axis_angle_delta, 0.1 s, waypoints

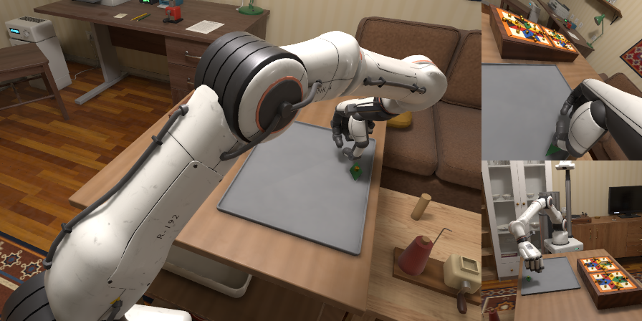R 633 -418 53, -1 0 -100, 94 33 -1, 5, tips 24 48 154, 25 86 157, 9 62 105, -14 58 94, -30 56 84. Base. Camera -87 -218 578, 77 8 -63, 13 -99 3

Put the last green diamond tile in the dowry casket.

position: -2.1 -4.1 -2.1; rotation: -0.11 -0.97 -0.20 0.4; thumb: 0.0 0.0 0.0; index: 0.0 0.0 0.0; middle: 0.0 -0.1 0.0; ring: 0.0 0.0 0.0; little: 0.0 0.0 0.0
base: 0.0 0.0 0.0
